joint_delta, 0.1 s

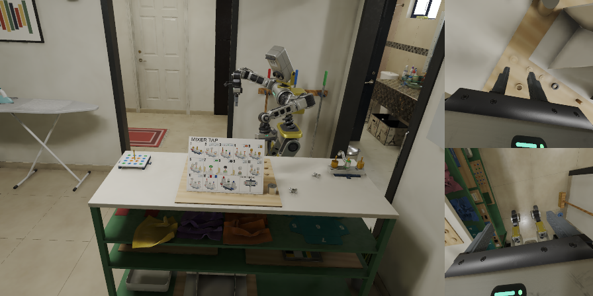R joints 108 13 -86 90 108 -97 79, 405 7 262, 0 0 -100, 0 -100 0, 110. L joints 27 113 -46 92 95 -74 97, 264 642 151, -8 25 -97, 95 30 0, 38. Torso joints 443. Base. Camera 579 2168 927, -3 -90 -44, -100 2 3

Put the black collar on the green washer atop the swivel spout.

R502500501504501500505500 L504506492504503507498500 B540498455
